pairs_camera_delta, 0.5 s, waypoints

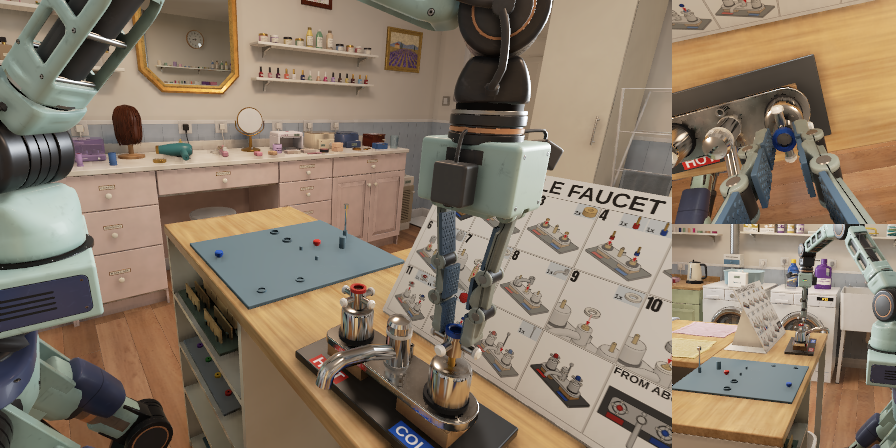R 128 97 399, -3 95 31, 64 25 -73, 21. Base. Camera 362, 3 -95 -31

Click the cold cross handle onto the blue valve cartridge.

position x=-1 y=+16 z=+5 grip=-12 | base forward=+0 left=+0 turn_left=+0.0
